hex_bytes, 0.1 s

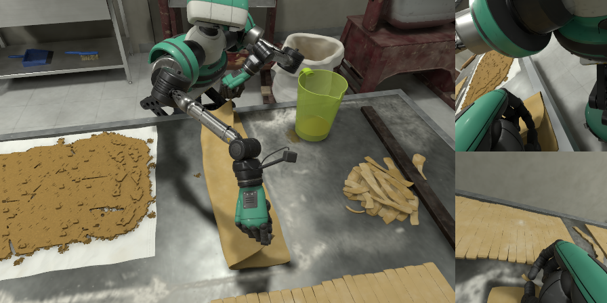R 95 686 410, 32 94 -14, -19 -8 -98, 0, tips 18 35 107, 19 52 109, 7 45 63, -10 43 56, -22 42 51. L 5 719 1029, -7 100 -5, 97 8 22, 0, tips 18 -36 107, 19 -51 108, 6 -45 63, -10 -43 56, -22 -42 51. Camera 783, 0 70 72, 100 1 0

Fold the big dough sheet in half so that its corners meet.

84F7FE8627DB8517E2FFF80080080080080080080080080080080080080080080080182280B800800800FF3800800800800800800800800800800800800800800800
